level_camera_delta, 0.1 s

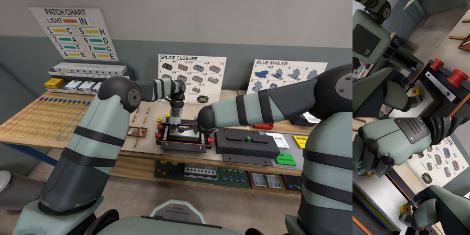R 98 485 339, 0 100 0, 12 0 99, 12, tips 13 22 104, 13 55 105, 6 38 53, -9 36 46. L -15 485 351, 1 100 0, 12 0 99, 10, tips 13 -25 104, 13 -56 105, 5 -38 53, -8 -36 47. Base. Head 6 49. Camera 583, 0 75 66, 100 0 0

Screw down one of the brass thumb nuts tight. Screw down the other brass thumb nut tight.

R500500500500499499501t500500500i499499500m500500500r500499501 L500501500500499500501t500500500i499500500m500500500r500500500 B500500500
